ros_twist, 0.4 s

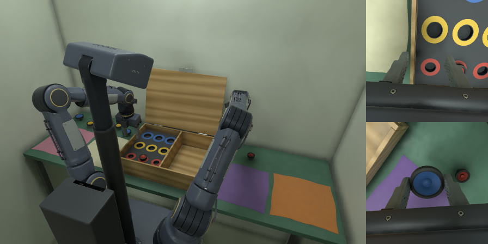R 570 -258 138, 0 0 -100, 73 -68 0, 53. L 407 222 155, 9 -1 -100, 0 -100 1, 58. Base. Camera -417 -340 846, 79 28 -54, 34 -94 0

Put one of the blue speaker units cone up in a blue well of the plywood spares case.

right_twist: {linear: {x: -0.077, y: 0.146, z: 0.044}, angular: {x: 0.00, y: -0.01, z: 0.62}}
right_gripper: {position: 0.047}
left_twist: {linear: {x: 0.110, y: 0.176, z: 0.003}, angular: {x: 0.00, y: 0.00, z: 0.00}}
left_gripper: {position: 0.058}
cmd_vel: {linear: {x: 0.000, y: 0.000}, angular: {z: 0.000}}
